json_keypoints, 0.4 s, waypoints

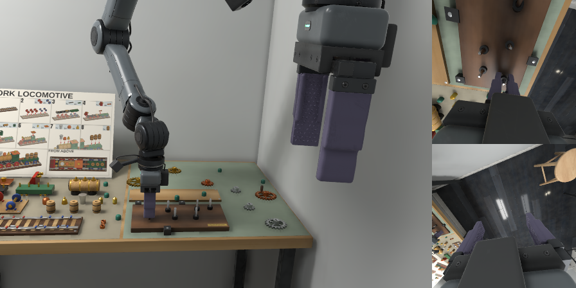R 303 -437 414, 0 0 -100, 0 -100 0, 94. L 70 176 38, 0 0 -100, 14 -99 0, 14. Base. Camera 192 -791 514, 4 96 -28, 100 -2 7
{"right": {"points": [302.7, -437.3, 534.5, 302.7, -380.4, 414.5, 302.7, -494.4, 414.5]}, "left": {"points": [70.5, 175.6, 158.2, 72.8, 158.6, 38.2, 68.0, 192.7, 38.2]}, "base": [0.0, 0.0, 0.000]}

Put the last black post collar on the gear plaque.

{"right": {"points": [302.7, -437.3, 534.5, 302.7, -380.3, 414.5, 302.7, -494.3, 414.5]}, "left": {"points": [70.4, 175.6, 147.6, 73.4, 153.6, 27.6, 67.1, 197.6, 27.6]}}
